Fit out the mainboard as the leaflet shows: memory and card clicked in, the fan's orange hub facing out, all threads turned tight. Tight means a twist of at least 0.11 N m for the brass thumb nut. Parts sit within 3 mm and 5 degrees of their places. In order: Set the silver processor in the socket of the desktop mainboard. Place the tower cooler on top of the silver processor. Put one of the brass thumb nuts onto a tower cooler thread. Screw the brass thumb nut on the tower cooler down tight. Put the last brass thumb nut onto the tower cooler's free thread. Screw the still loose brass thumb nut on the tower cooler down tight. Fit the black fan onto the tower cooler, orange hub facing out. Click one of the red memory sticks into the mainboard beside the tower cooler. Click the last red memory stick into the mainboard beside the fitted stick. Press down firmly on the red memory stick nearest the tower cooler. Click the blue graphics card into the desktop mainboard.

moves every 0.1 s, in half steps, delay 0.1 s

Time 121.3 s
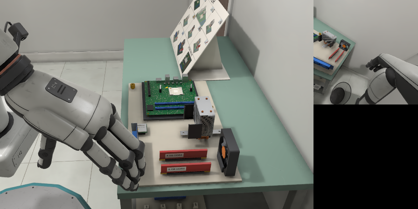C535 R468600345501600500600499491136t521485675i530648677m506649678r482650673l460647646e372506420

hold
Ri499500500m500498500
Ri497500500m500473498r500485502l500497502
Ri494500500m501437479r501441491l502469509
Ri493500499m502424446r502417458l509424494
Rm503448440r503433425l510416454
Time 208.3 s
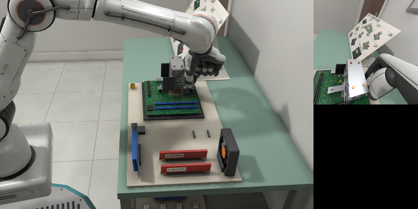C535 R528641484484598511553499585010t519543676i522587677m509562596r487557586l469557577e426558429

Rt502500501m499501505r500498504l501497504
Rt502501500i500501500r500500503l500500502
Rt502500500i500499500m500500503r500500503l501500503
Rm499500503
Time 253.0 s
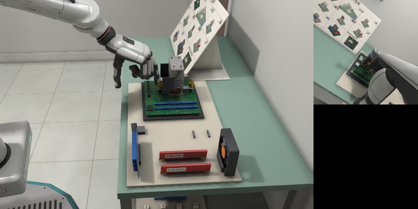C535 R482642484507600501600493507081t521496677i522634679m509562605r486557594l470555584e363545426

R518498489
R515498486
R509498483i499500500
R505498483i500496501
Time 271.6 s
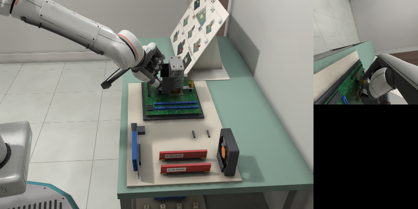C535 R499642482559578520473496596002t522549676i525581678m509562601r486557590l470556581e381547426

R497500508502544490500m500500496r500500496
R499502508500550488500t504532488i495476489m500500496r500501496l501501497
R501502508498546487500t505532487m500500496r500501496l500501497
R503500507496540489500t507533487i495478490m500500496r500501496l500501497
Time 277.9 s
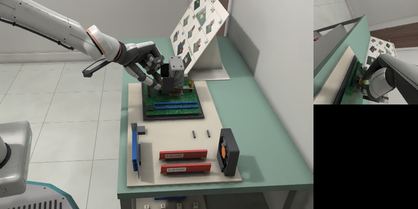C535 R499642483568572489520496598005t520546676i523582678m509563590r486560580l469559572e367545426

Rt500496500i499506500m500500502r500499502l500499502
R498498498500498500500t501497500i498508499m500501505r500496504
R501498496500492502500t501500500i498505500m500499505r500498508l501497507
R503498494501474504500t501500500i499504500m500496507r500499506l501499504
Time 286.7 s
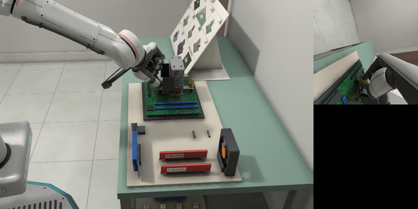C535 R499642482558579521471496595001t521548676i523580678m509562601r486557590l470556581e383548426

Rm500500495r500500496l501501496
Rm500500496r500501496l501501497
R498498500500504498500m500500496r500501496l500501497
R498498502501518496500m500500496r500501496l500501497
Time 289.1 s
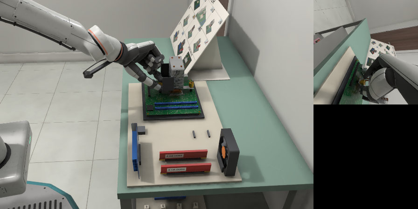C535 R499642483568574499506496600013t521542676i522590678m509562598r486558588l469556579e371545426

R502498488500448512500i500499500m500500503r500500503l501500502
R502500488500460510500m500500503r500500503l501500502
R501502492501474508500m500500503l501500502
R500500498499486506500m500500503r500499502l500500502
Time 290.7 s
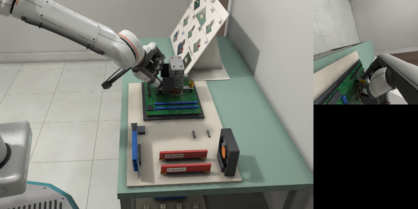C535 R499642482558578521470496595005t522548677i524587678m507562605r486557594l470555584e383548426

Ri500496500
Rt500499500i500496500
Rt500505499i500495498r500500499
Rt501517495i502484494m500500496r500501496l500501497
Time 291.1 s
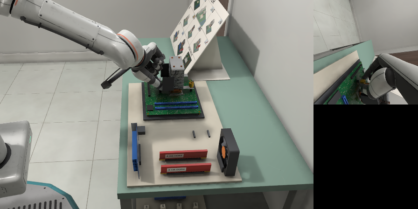C535 R499642482558579521471496596004t522547676i524583678m507562605r486557594l470555584e382548426

Rt503528490i504474489m501500495r500500496l501500496
R498498500t503530489i504472488r500500496l501501496
Ri502471487m501500496r500500496l501501496
Rm501500496r500500496
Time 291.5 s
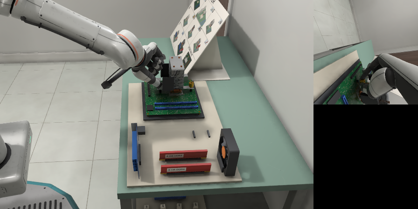C535 R499642482558579521471496596000t522549676i532580677m508562600r486557588l470556579e383548426

Rt503523492i496476489
Rt503508498i504491497m500500501r500500501l500500501
Rt503500500i508500500m499500503r500500503l500499502
Rt502499500i506501500
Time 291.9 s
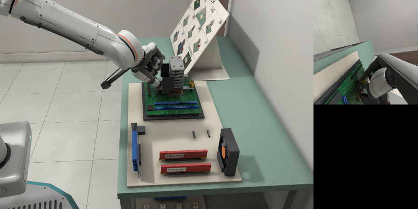C535 R499642482558579521471496596002t521548676i530581678m509562599r486557588l470556579e382548426

Rt501499500i503501500r500500501
Rt501498500i502501500
Rt500497500i499504501m500500502r500500501l500500502
R500500500500504498500i498505501r500500502
R500498500500508498500t500499500i498505500
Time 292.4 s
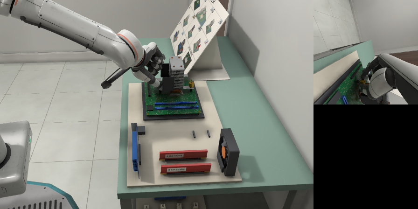C535 R499642482558578520471496596007t522545676i532585678m508562601r487557590l470556581e382547426

R500498498i499501500
hold
Ri498500500m500500501
Ri498500500
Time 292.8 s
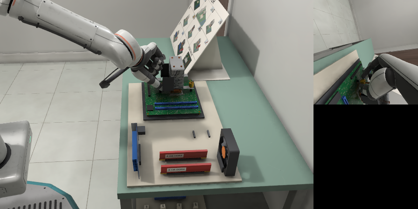C535 R500642482560578519475496597008t522545676i529587678m508562603r487557591l470556582e381547426

hold
Rt499499500
hold
Rt499498500
R498498500500502500500t499496501i499502500r499500501l501500501
R496498501500510498500t499495501i496503500m501500501r499500502l500500502
R495498503501518496500t499494501i496504500m501500502l500500502
R495500505501526494500t499491500i496506500r500500502
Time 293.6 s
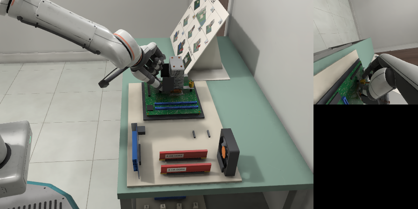C535 R500642482561578516479496598012t522543677i526589678m509562603r486557592l470556583e378547426

R495500503501530492500t499492500i497505500
R496498501501520494500m500500501l501500501
Ri498501499
R498498498500498500500
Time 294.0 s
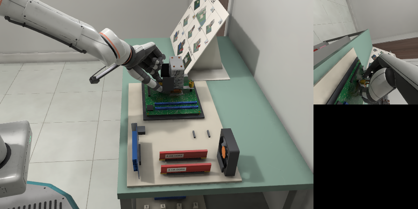C535 R499642482565575506496496600021t521536676i523595678m509562605r486557594l470556584e373546426

R498498498500494500500i499500500
hold
hold
Rt499499500
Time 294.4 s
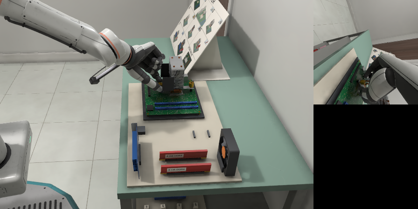C535 R499642482565575507493496600021t522536676i522595678m509562605r486557594l470556585e373546426

hold
R500498498500498500500t500502500i500497500
R501498496500490502500t500504500i500495500
R503498494499484504500t500504500i500495500
R503500494499478506500t500504500
R503498496499476506500t500503500
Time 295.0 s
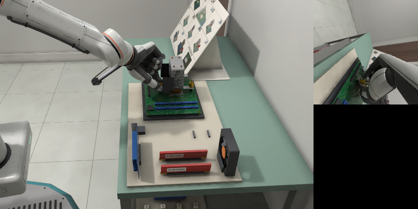C535 R499642482563576512485497599014t522541676i522590678m509562605r486557594l470556585e377546426

R503500496501482504500i500496499
Rt500510497i502487496m500500497r500501497l500500498
Rt501519494i503479493m500499495r500500496l500500496
Rt501519494i503482494r500500496l501500496
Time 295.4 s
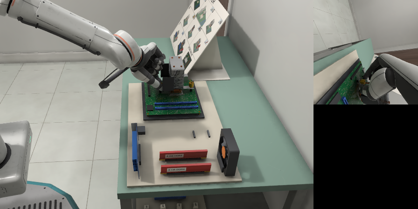C535 R500642482560578519475496597003t522547675i523582676m509562604r486557592l470556583e381547426

Rt500509497i501490497m500500495r500500496l501501496
Rt501516495i502485495m500500495r500500496l501501496
Rt502519494i503482493m500500496r500501496
Ri503481493m500500496r500501496l500501497
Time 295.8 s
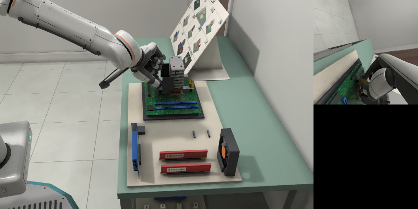C535 R500642482560578519475496597002t522548675i523581676m509562597r486557587l470557578e381547426

Rt503522493i504479492m500500496r500501496l500501497
Ri504478492m500500496r500501496l500501497
Rt503524492i504477491m500500496r499501497l500501497
Ri504476491m500501497r499502498
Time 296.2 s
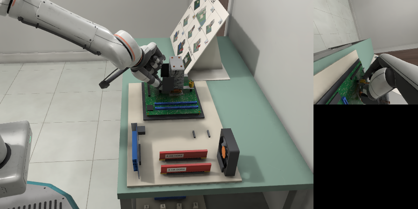C535 R500642482560578519475496597001t522549675i524581677m509562592r486558582l470558574e381547426

Rt503525491i504476490r499502498l500501499
Rm500502498l500501499
hold
hold
R498500502499516496500
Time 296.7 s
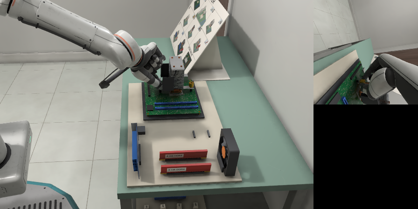C535 R500642482560578519475495597002t522549675i525580677m509564589r486560580l469560572e381547426

R497500504499532494500
R497500506499542492500
R499500508500546490500
R499500506500544488500
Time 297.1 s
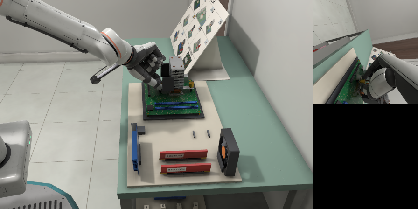C535 R500642483566575501503496600003t521548675i525580676m509564589r486560580l469560572e371545426

R499500504500538490500
R500500502497522493500t505527491r500501499
hold
Rt507527490i502478491
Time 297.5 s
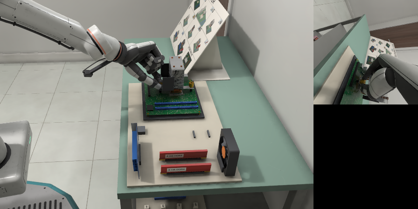C535 R500642483569572489521496598004t520547676i525579676m509564589r486560579l469560572e367545426

R501498496500500500500
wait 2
R501498496t506521493i503483494
R498498498t502507498i501494498
R496498497t500499500i500501500
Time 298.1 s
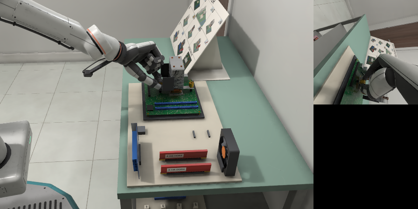C535 R499642483568572489520496598004t520547676i523580677m510564589r486561579l469560572e367545426

Rt500499500
Rt500498500i500501500
Rt500497500i499501500
R499498496500498500500t500498500
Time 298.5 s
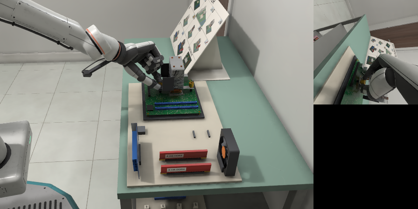C535 R499642483568572489521496598007t520545676i523583677m510564589r486561579l469560572e367545426

R499498496500492500500t500498500i499502499
R503496494501474504500t500498500i500502499
R505496493503456509500t501500500i500500499
R504500489500448512500i500501501m500498506r500500504l501498505
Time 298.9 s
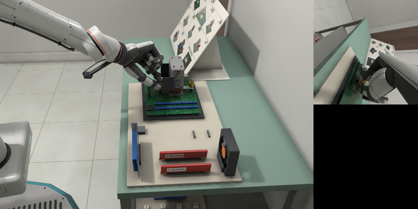C535 R499641483568573498507496600011t520542676i522585676m510564589r486561579l469560572e370545426

R504500489500450512500t501501501i499504502m499498517r500497515l501496513
R504500491500464510500t501506499i500499500m499498514r501497512l501497511
R501500494499480508500t501501501i500501501m499500509r500498508l501499507
R498500498499492504500t500504501i500497501
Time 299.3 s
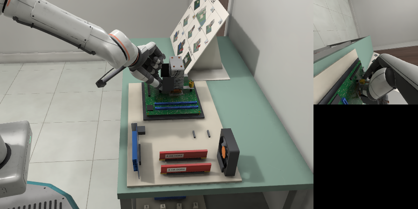C535 R500642482561577518477496597007t521546676i522587677m509561604r486557592l469556584e381547426

R498500500
Rt500505500i500494500
Rt500501500i501493500
Ri501493500
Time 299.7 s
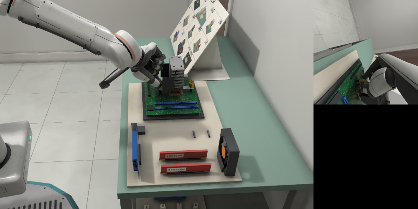C535 R500642482560578519475496597003t521548677i522584679m509562605r486557593l470556585e381547426

Rt501513496i502488496m500500498r500500499l500500498
Rt502526491i503478490m500500495r500500496l500500496
Rt504535486i506469485r500500496l501500496
Ri506470486m501500495r500500496l501501496
